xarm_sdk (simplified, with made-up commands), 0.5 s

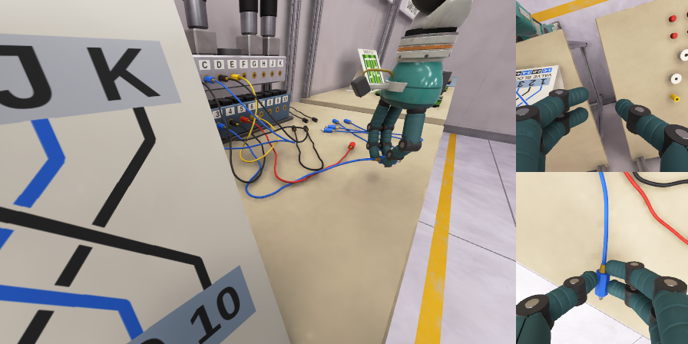R 213 -440 58, -3 -2 -100, 65 -76 0, 7, tips 0 -12 145, 12 11 146, -12 12 146. L 264 454 363, -1 1 -100, 30 95 1, 27, tips 0 22 146, 12 -21 147, -12 -21 147. Base. Head -46 32. Camera 170 -64 207, 59 -61 -52, -72 -70 0
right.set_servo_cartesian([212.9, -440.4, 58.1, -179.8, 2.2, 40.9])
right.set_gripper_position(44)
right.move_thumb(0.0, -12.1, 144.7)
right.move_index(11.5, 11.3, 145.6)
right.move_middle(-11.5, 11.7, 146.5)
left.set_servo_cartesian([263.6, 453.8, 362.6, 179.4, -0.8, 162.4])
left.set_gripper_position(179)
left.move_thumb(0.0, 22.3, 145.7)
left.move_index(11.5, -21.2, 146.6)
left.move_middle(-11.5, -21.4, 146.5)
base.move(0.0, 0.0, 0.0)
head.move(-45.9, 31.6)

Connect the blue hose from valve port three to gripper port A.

right.set_servo_cartesian([284.4, -375.7, 143.5, -178.0, 1.9, 80.3])
right.set_gripper_position(0)
right.move_thumb(0.0, 5.6, 136.3)
right.move_index(11.5, 0.0, 141.1)
right.move_middle(-11.5, -1.7, 140.6)
left.set_servo_cartesian([264.3, 453.7, 361.9, 179.4, -0.9, 162.4])
left.move_thumb(0.0, 21.6, 145.6)
left.move_index(11.5, -20.6, 146.5)
left.move_middle(-11.5, -21.5, 146.5)
base.move(-0.1, 0.1, 0.0)
